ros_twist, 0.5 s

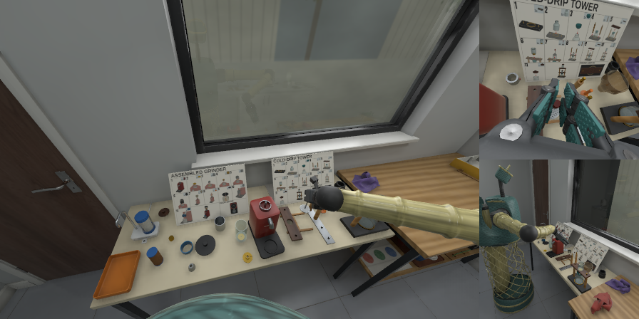R 716 -148 238, 67 7 -74, 11 -99 0, 13. Base. Camera 134 24 840, 76 23 -60, 29 -96 0

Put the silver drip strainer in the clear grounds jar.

twist: {linear: {x: 0.000, y: -0.002, z: 0.001}, angular: {x: 0.00, y: 0.00, z: 0.00}}
gripper: {position: 0.008}
cmd_vel: {linear: {x: 0.000, y: 0.000}, angular: {z: -0.263}}
